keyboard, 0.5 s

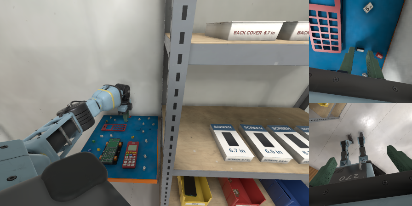R 224 190 -37, 0 100 -1, 78 0 -63, 110. L -186 519 653, 0 100 1, 16 -1 99, 26. Base. Head 39 32. Camera 548, 0 52 85, 100 0 0

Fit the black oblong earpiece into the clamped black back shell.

L> f8
